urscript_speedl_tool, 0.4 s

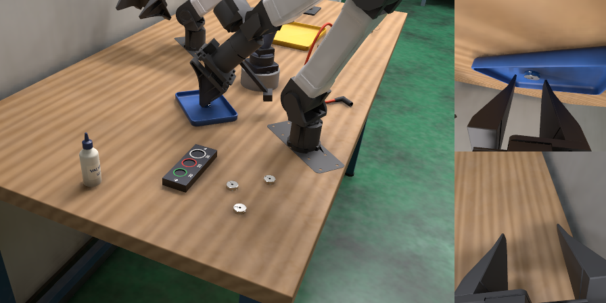R -243 365 1239, -43 64 -64, -87 -12 48, 75. L -23 481 961, -67 73 17, -22 3 -97, 40. Camera 502, 3 54 84, 100 -5 0

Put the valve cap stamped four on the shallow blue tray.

speedl(in_tool([0.000, 0.000, 0.000, 0.00, 0.00, 0.00]), a=5) # right
rq_move(0) # right
speedl(in_tool([-0.012, 0.007, -0.031, -0.03, 0.06, 0.02]), a=5) # left
rq_move(74) # left
